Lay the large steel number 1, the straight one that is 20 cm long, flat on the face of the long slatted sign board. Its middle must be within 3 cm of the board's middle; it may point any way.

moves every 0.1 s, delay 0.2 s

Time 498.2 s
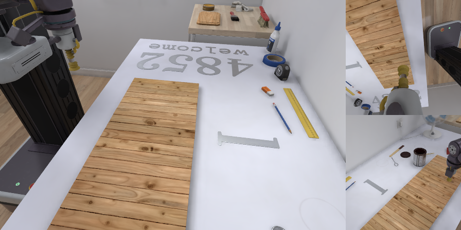C540 R445559364500600500401500515040e424517377

hold
R505501501
R514503502
R526506503
R536508503
R545511504
R552513505
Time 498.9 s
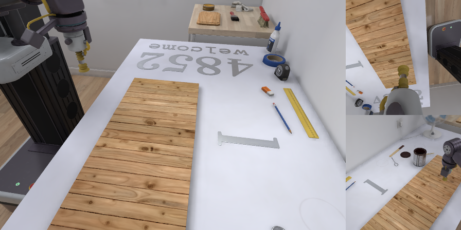C540 R454561365500600500401500515040e433518377

R555514506
R556514506
R555515506
R555515506
R555516506
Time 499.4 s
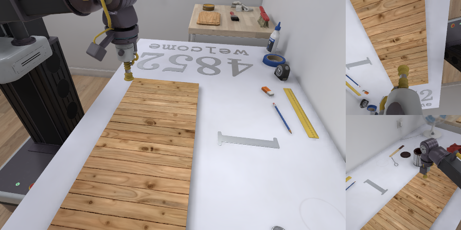C540 R481568366500600500401500515040e459524377

R554516506
R554517506
R554518506
R553519505
R553520506
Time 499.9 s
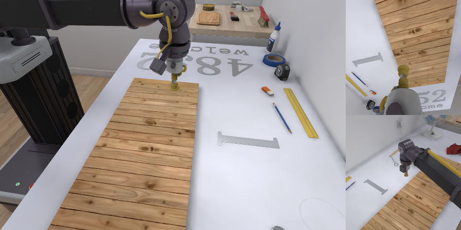C540 R509577368500600500401500515040e486531377

R553521505
R553522505
R552524506
R551526506
R549528505
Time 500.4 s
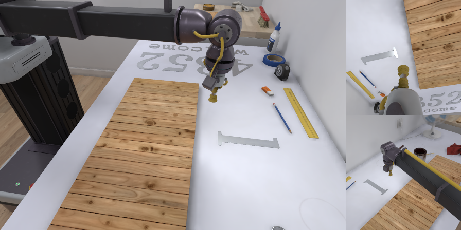C540 R536588370500600500401500515040e513541378

R548531505
R544535505
R541538504
R533540503
R524537502
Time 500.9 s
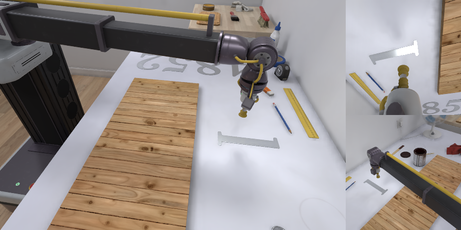C540 R560605371500600500401500515040e536556379

R513531502
R506523501
R502515501
R500508500
hold
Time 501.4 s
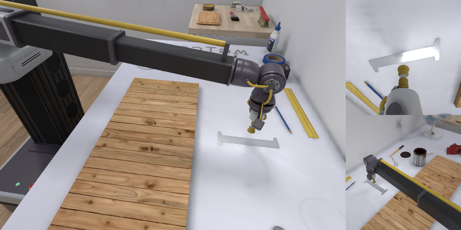C540 R567619372500600500401500515040e543569379

R500500500
hold
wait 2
R499504499
R499509498
R500514497
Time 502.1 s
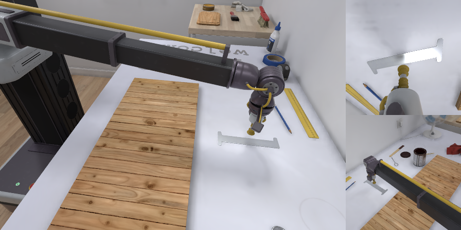C540 R567620372500600500401500515040e543570379

R500516497
R500516498
R500514500500500500460
R500511500
R500508500
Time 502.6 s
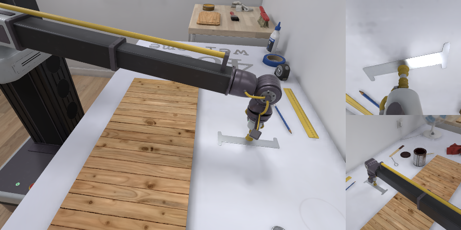C540 R567627371500600500401500515040e543577378

R500506500
R500504500
hold
hold
R500498500
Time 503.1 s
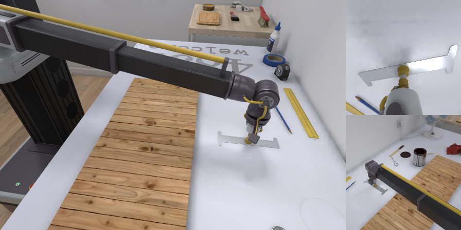C540 R567630371500600500401500515000e543579378

R499490500
R497479499
R492470498
R482468494
R471469491
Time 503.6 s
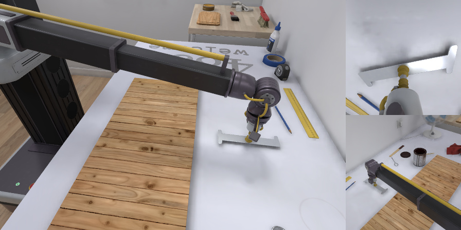C540 R566625371500600500401500515000e542573378

R458475486
R450485483
R445494482
R444497482
R444499482
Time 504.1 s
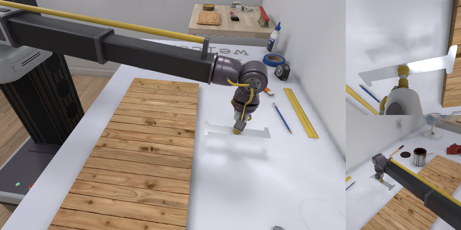C540 R548613365500600500401500515000e521564373

R444500482
R445500482
R445499482
R445499482
R444500482
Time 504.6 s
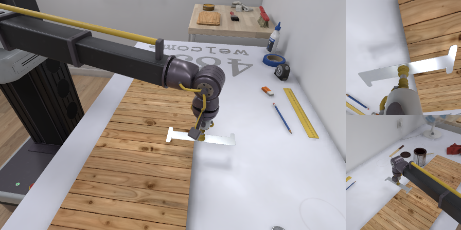C540 R519613357500600500401500515000e493563366

R444502482
R445505483
R451509484
R458514486
R469518490
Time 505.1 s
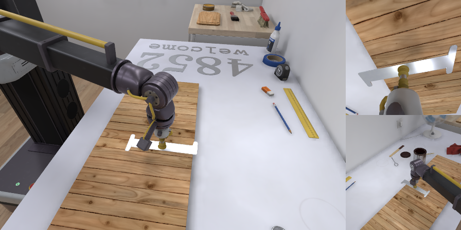C540 R490614350500600500401500515000e466565361

R480521494
R490519497
R497516498
R500510500
R500506500
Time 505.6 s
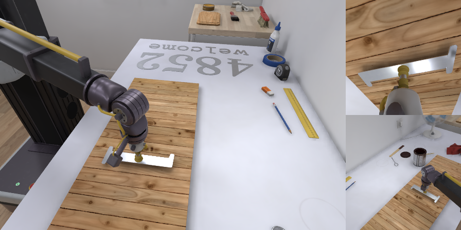C540 R478623346500600500401500515000e457573359

hold
R500501500
hold
hold
R500501500500500500530
hold
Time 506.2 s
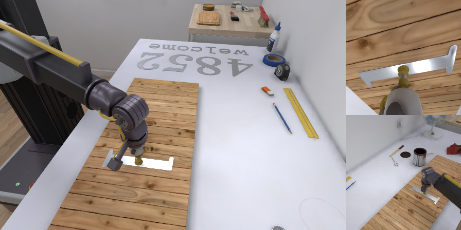C540 R478625346500600500401500515000e457574359

hold
hold
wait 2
R500499500
R500496500
R500488500
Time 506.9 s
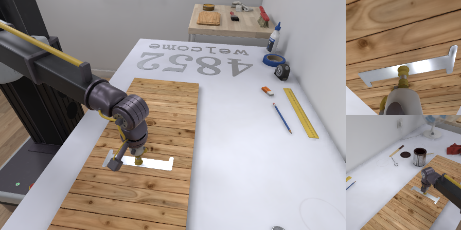C540 R478626346500600500401500515040e457574359

R500478500
R500467500
R500458500
R500454500
R500455500
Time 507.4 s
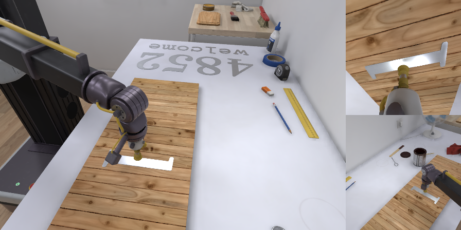C540 R479615346500600500401500515040e457563359

R500462500
R500472500
R500484500
R500493500
hold
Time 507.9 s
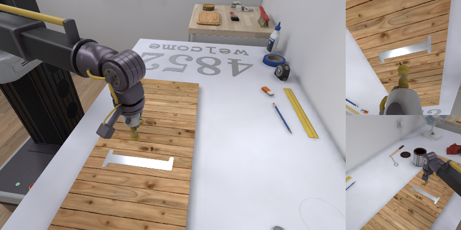C540 R479597346500600500401500515040e457548359

hold
hold
hold
hold
hold
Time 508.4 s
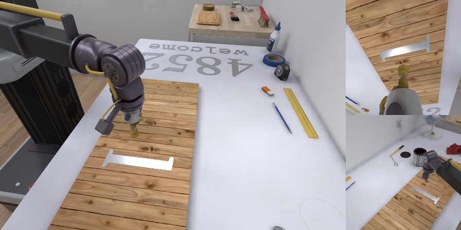C540 R479596346500600500401500515040e457548359

hold
hold
hold
hold
hold
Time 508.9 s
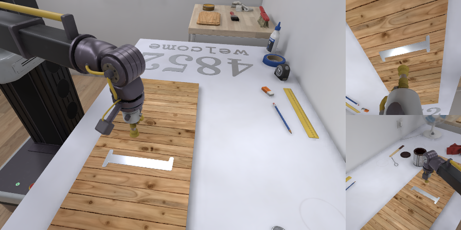C540 R479596346500600500401500515040e457548359

done
